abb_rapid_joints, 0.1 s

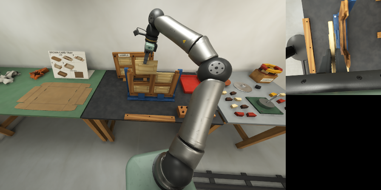R joints 44 45 87 68 144 -96 -48, 586 30 403, 3 22 -97, 98 -20 -1, 8. Torso joints 514. Base. Head -9 47. Camera 12 138 706, 67 -11 -73, -16 -99 0
MoveAbsJ [43.6,45.2,87.3,67.8,143.5,-95.5,-48.2], vmax, fine, tool0;
g_MoveTo 7.7;
Set_torso [514.5];
Set_base [0.0,0.0,0.0];
Set_head [-9.1,46.9];

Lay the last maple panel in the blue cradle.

MoveAbsJ [37.9,45.1,85.7,62.9,142.9,-97.4,-47.0], vmax, fine, tool0;
g_MoveTo 0.0;
